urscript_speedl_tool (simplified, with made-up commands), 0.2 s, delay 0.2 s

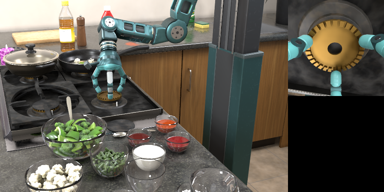R -126 538 1405, 0 100 0, -12 0 99, 74, tips 0 -47 152, 40 23 152, -37 21 152. Base. Camera 582, 0 37 93, 100 -1 0

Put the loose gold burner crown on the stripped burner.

speedl(in_tool([0.004, 0.003, 0.022, 0.00, 0.00, 0.00]), a=5)
rq_move(153)
set_thumb([0.000, 0.000, 0.000])
set_index([0.000, 0.000, 0.000])
set_middle([0.000, 0.000, 0.000])
set_base([0.000, 0.000, 0.00])
